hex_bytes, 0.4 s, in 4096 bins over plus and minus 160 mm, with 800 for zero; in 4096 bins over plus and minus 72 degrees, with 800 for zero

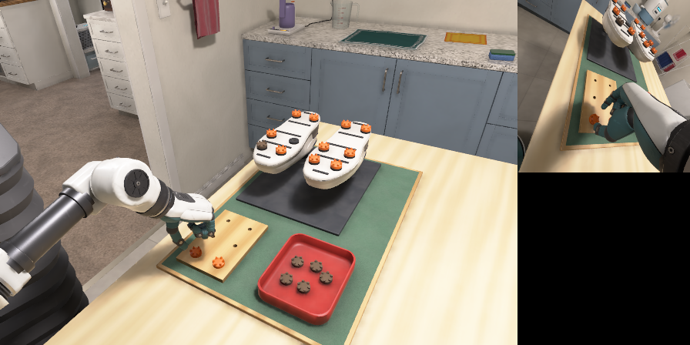R -149 526 549, 0 100 0, 80 0 61, 19, tips 15 23 124, 15 70 126, 6 43 74, -10 40 66, -21 39 60. Base. Camera 1445, -2 56 83, 100 4 0

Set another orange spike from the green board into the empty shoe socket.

8007EC8E8800800800CE8800800800800800800800800800800800800800800800800800800
